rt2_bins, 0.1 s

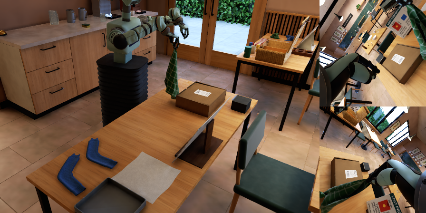R 481 -209 445, 14 0 -99, 90 42 13, 0, tips 10 41 103, 17 35 103, 2 45 108. L 480 70 444, 15 0 -99, -90 42 -13, 0, tips 12 -42 99, 21 -42 105, 3 -38 104. Base. Camera 932 -1863 968, -27 82 -50, 94 33 2

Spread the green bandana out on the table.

0 128 128 136 128 128 128 255 128 128 128 128 128 128 128 128 128 128 128 136 128 128 128 255 128 128 128 128 128 128 128 128 128 128 128 128
